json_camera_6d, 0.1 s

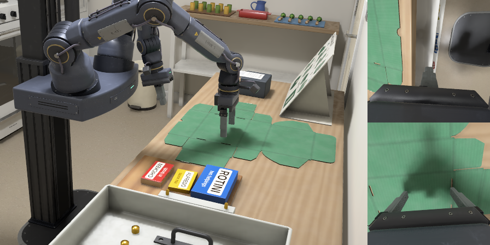R 148 15 1513, 0 93 36, -31 34 -89, 110. L -79 -80 1710, 22 93 30, -92 10 37, 0. Base. Camera 644, 6 -91 -40
{"right": {"position": [0.148, 0.015, 1.513], "rotation": [0.950, 0.108, -0.292, -0.311, 0.343, -0.886], "gripper": 0.110}, "left": {"position": [-0.079, -0.080, 1.710], "rotation": [-0.317, 0.362, -0.877, -0.922, 0.098, 0.374], "gripper": 0.000}, "base": [0.000, 0.000, 0.000]}

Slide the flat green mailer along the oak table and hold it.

{"right": {"position": [0.144, 0.031, 1.519], "rotation": [0.948, 0.113, -0.299, -0.319, 0.341, -0.884], "gripper": 0.110}, "left": {"position": [-0.079, -0.080, 1.710], "rotation": [-0.317, 0.363, -0.876, -0.922, 0.099, 0.374], "gripper": 0.000}, "base": [0.000, 0.000, 0.000]}
